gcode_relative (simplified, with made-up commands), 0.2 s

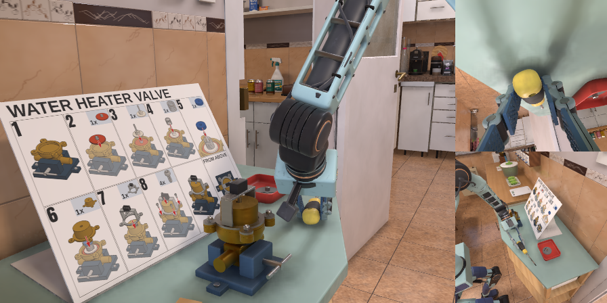R 420 3 865, 11 -70 -70, 99 16 0, 33. Base. Camera 240 718 1157, 44 -87 -23, -90 -44 -3

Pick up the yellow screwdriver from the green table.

G91 G1 X0.2 Y-2.5 Z17.5 A3.2 B0.4 C0.0 S29.2
